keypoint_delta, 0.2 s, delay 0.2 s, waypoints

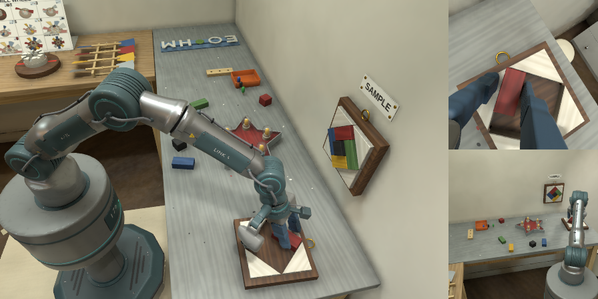R 177 773 385, 27 94 -21, -61 0 -80, 45. Base. Camera 822, 0 72 70, 100 0 0

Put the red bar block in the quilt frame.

R500482499497500499502500506 B500500500
